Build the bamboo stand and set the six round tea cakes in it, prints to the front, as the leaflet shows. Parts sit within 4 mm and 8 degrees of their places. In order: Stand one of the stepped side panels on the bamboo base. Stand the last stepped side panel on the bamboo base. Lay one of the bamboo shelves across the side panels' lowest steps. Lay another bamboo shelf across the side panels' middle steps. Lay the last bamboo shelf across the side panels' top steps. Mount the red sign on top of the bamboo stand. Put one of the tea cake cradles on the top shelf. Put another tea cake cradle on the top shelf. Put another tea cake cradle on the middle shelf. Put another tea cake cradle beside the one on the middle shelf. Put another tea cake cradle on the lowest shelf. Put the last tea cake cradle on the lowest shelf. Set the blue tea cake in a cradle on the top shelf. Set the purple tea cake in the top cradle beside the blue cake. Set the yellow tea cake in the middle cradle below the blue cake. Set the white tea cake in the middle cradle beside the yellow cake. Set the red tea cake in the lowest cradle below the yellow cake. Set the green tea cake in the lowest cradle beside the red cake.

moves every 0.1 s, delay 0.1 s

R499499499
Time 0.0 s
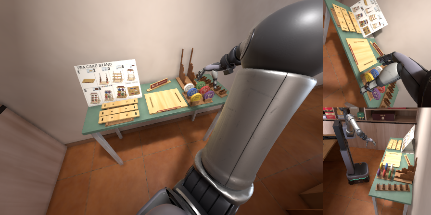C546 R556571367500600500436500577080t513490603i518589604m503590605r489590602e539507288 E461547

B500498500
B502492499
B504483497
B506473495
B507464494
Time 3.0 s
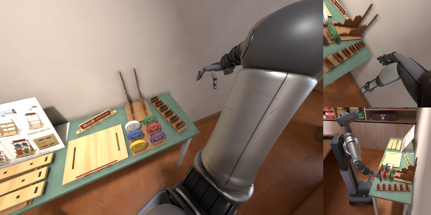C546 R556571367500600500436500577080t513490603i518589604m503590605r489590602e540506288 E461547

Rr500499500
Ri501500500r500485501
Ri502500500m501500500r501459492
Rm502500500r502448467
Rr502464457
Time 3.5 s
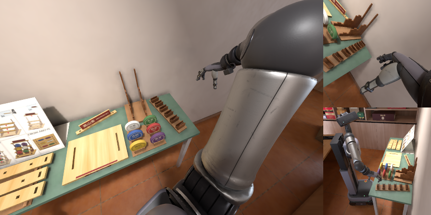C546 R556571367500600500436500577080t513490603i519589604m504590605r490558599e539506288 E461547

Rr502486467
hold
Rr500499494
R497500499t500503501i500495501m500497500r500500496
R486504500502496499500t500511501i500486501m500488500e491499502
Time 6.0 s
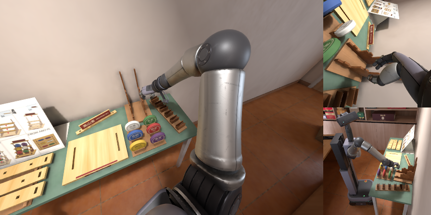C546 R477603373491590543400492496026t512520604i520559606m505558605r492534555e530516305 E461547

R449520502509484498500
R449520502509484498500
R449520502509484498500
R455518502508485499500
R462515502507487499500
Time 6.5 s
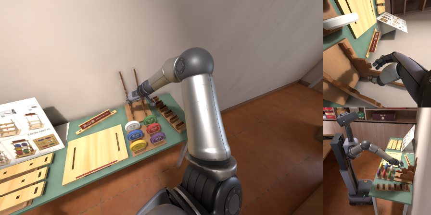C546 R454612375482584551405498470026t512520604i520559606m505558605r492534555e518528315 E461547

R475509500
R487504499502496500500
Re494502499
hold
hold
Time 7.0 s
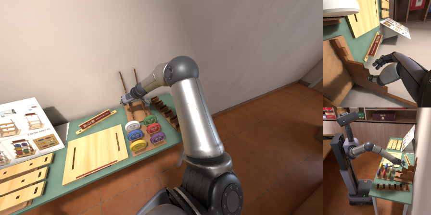C546 R447615375478582553407500463026t512520604i520559606m505558605r492534555e514532317 E461547

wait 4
R500498498
hold
hold
R500498499
hold
hold
hold
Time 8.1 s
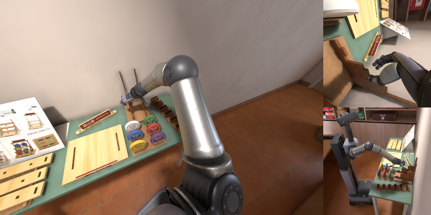C546 R447614375478582553407500463026t512520604i520559606m505558605r492534555e513531316 E461547

R499507504
R497515510501500500500
R495523515
R493525517
R493524515
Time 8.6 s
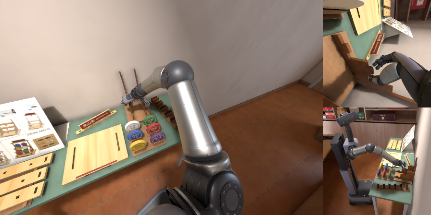C546 R446620379478582553407500463026t512520604i520559606m505558605r492534555e511538320 E461547

R494521512
R496513507
R498506503
hold
hold
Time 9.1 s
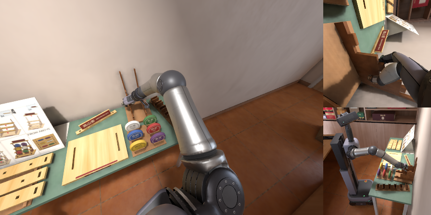C546 R444626383478582553407500463026t512520604i520559606m505558605r492534555e508544322 E461547

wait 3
Rt500505500i500494500m500495500
hold
Ri500494500m500495500
Rt500504500i500494500m500495500
Ri500494500m500495500
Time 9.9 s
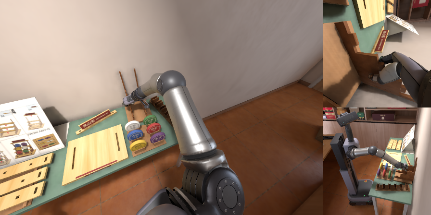C546 R444626383478582553407500463014t512525604i520551606m505552605r492534555e508544322 E461547

Rt500504500i500494500m500495500
Rt500504500i500493500m500495500
Rt500504500i500494499m500495500
Rt500499500i500498499m500495500
Rt501504499i499495498m500499499
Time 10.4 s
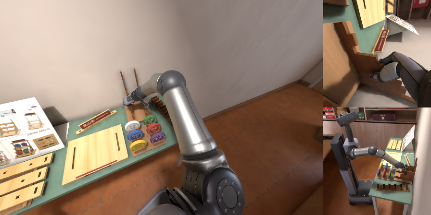C546 R444626383478582553407500463005t512527605i520545606m505546606r492534555e508544322 E461547

Rt501513496i499495498m500497497r500500498
Rt502519493i498493497m500495496
R500492499t502520493r500500497
R500479499m499496498
R496466494t502517494r500500498
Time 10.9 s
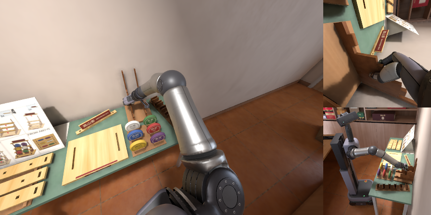C546 R445624383478582553407500463003t512528605i520543606m505544604r492534552e508543321 E461547

R489459484r500500498
R481457473e491465477
R473456464500499499500i499495498m500494497r500500498
R468457458
R466458455r500500498
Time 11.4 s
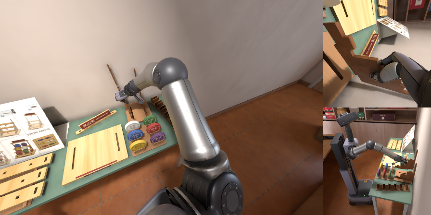C546 R438609375478582553407500462003t511528605i520542605m505545604r492534550e506532315 E461547

R464462453500499500500
R462467450
R460475447t504518494r500501499e479480464
R458482445500499500500e477485465
R458490445e476490467
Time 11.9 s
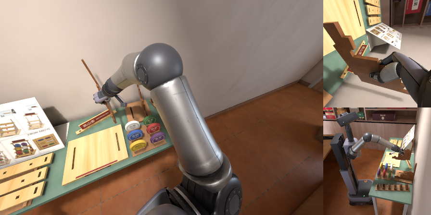C546 R420594352478582553408500461003t511528605i520542605m505545604r492535548e497519297 E461547

R457496444500499500500e476496470
R458503444500499500500t505518494r499501499e475501472
R458509445e475505475
R459516446500499500500e474510481
R460523448e474514487
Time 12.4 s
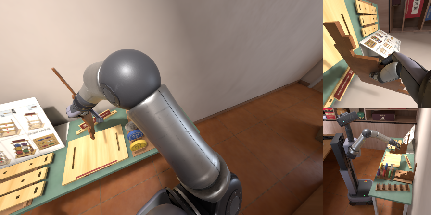C546 R403596329478582553408501460003t511528605i520542605m505545604r491536547e487519286 E461547

R462529450e475519494
R464535452500499500500e476525501
R466538455e477530507
R469538459499499501500e478533509
R474537469499499500500e480534509
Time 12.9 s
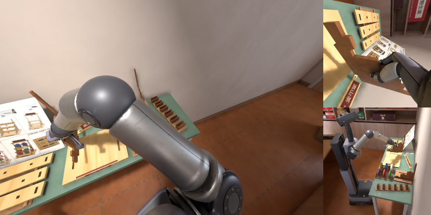C546 R387611310478582552409501459003t511528605i520542605m505545604r491536547e476530285 E461547

R482535483498499500500e482532507
R489527494498499499500e487525505
R496516500e493514504
hold
hold
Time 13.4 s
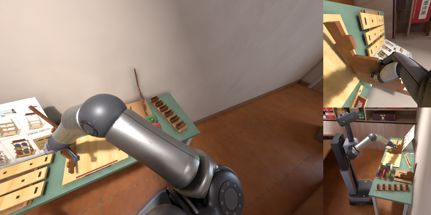C546 R383622306478584550409501458003t512528605i520542605m505545604r491536547e471539286 E461547

hold
hold
hold
hold
R500500498500503502500
R499498497500507504500e509510525
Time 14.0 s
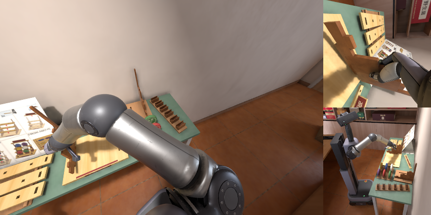C546 R383622306478584550409501458003t512528605i520542606m505545604r491536547e471539287 E461547

R498498498499510505500
R498497499499510506500e507513522
R499498498500507505500
R500498498500504503500
hold
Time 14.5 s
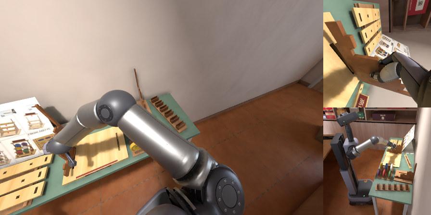C546 R382621305478583552405494469003t512528605i520542606m505545604r491536547e474543296 E461547

hold
Rt505518493i499495498m499493496
hold
hold
hold
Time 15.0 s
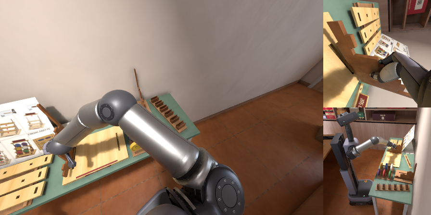C546 R382621305478583552405493470003t512528605i521543606m504544604r491536547e475544296 E461547

R501500499500499500500
R501502499
R501504500500499499500
R500504500
R500504500
R500504500
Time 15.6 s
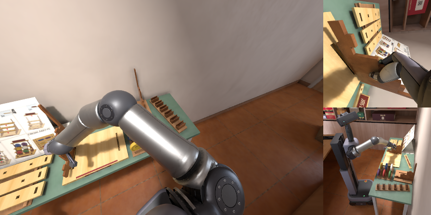C546 R382623305478583552405494469003t513528604i521543606m504544604r491536547e474544296 E461547

R500503501
R500502501501500501500
R500502500502500501500
R501503498503500502500
R502504496504500502500
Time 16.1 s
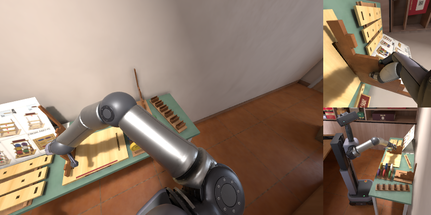C546 R382624306478582552405494469003t512528604i521542606m504544604r491536547e474546297 E461547

R502504495505500502500
R502504495504500502500
R502505495503500502500
R502506496
R500498499499500499500
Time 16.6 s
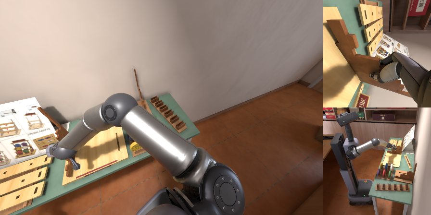C546 R382626305475578557405493469003t511528604i521542606m504545604r491536547e474549299 E461547

hold
hold
hold
hold
hold
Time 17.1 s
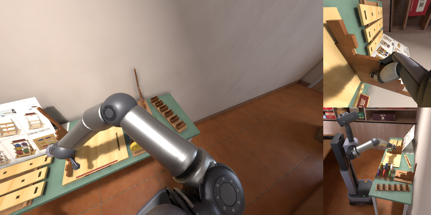C546 R382625305476579556405494469003t512528604i521542606m504545604r491536547e474547298 E461547

R500498498
R500497498
R500496499
R500495501499499500500
R500496502
R500498501500500501500
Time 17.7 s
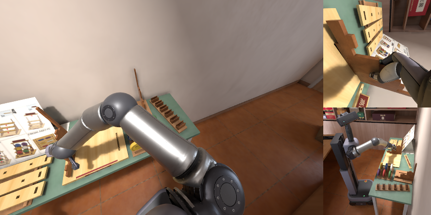C546 R382624305476579556405494468003t512528604i521543606m504545604r491536547e474547298 E461547

R501501499502500502500t505519493i497494497
R502504496504500502500
R502505496505500502500
R501506495504500502500
R501505496503500502500
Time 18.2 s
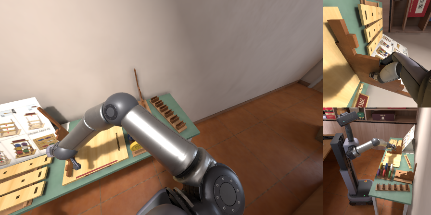C546 R382625305474577558406493468003t512528604i520543606m504545604r491536547e474548299 E461547

R501504497
hold
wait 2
Rt504512496i499497499m500495498
Rt501503499i500499500m500499499
Rt500499500i500501500m500501500
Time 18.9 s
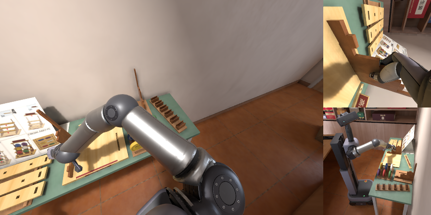C546 R382627304473575560406492468005t511527604i520543606m504545604r491536547e474550300 E461547

R500500499t500498500i500502501m500503500
Rt501497500i500504501m500504500
Rt501496499i500507500m500506500r500500501
Rt501492500i500516500m500510501r500499504
Rt501495500i500515500m501509501
Rt501498500i500508499r500499505
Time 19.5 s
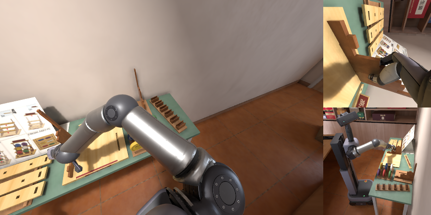C546 R382627304473575560406492468022t512520604i520554606m504555605r491535549e474550300 E461547

Rr501499504
Rr501499504
hold
R502496496
R506485488
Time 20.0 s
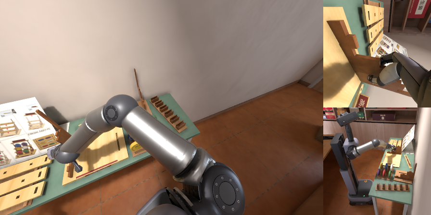C546 R382627304473575560406492468026t513519604i519559605m505558605r492534555e474550300 E461547

R510472479
R512462472e510467492
R516459475
R522462493499499499500
R529469516
